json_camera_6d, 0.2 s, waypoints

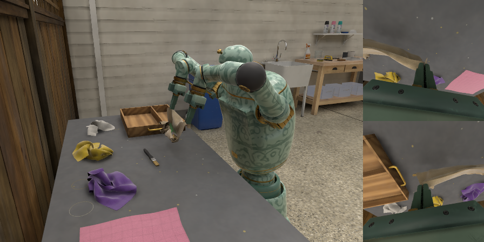R -47 -73 1309, -29 93 21, 33 30 -89, 2. L 30 -1 1107, -30 93 22, 31 32 -90, 2. Base. Camera 563, 0 -94 -33
{"right": {"position": [-0.047, -0.073, 1.309], "rotation": [0.898, 0.191, 0.395, 0.330, 0.300, -0.895], "gripper": 0.002}, "left": {"position": [0.030, -0.001, 1.107], "rotation": [0.901, 0.200, 0.384, 0.312, 0.316, -0.896], "gripper": 0.002}, "base": [0.000, 0.000, 0.000]}

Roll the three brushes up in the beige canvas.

{"right": {"position": [-0.046, -0.054, 1.302], "rotation": [0.906, 0.166, 0.389, 0.329, 0.301, -0.895], "gripper": 0.003}, "left": {"position": [0.032, 0.018, 1.100], "rotation": [0.912, 0.167, 0.374, 0.312, 0.309, -0.899], "gripper": 0.003}, "base": [0.000, 0.000, 0.000]}
